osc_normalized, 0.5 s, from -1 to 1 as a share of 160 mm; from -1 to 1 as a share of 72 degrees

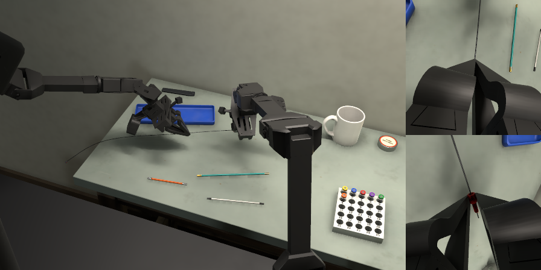R 516 -200 64, 32 19 -93, 82 43 37, 9. L 445 -68 62, 14 -66 -74, -90 -39 18, 0. Camera -542 -468 984, 71 25 -66, 35 -94 2

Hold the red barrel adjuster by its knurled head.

[0.000, 0.000, 0.000, 0.000, 0.000, 0.000, 0.80, 0.001, -0.002, -0.002, 0.000, 0.000, 0.000, 1.00]
